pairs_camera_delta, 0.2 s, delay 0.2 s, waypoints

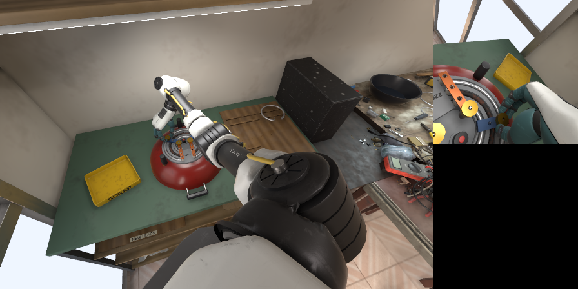R -218 -35 801, 0 62 78, -77 50 -40, 16, tips 15 32 124, 24 63 125, 5 62 125, -10 43 56, -22 42 51. Base. Head -51 51. Camera 732, 0 -63 -78

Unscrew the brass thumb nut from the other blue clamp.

position x=-1 y=-2 z=-1 rotation rx=-0.2 ry=+5.8 rz=+7.0 thumb thumb_x=+0 thumb_y=-1 thumb_z=+0 index index_x=+0 index_y=+1 index_z=+1 middle middle_x=+0 middle_y=+1 middle_z=+0 ring ring_x=+0 ring_y=-1 ring_z=+0 little little_x=+1 little_y=-1 little_z=+0 | base forward=+0 left=+0 turn_left=+0.0
